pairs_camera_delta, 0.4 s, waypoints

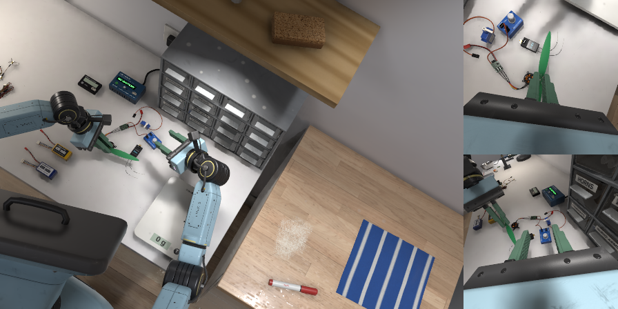R -195 -44 1490, -70 -44 56, 69 -61 39, 45. L -375 -22 1510, 34 49 80, -30 86 -40, 8. Camera 1479, 17 -38 -91

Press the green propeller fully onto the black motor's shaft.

R: position x=+0 y=+0 z=+0 rotation rx=+0.0 ry=+0.1 rz=+0.3 | L: position x=+3 y=-17 z=+15 rotation rx=-0.2 ry=+0.3 rz=+0.3 grip=-8
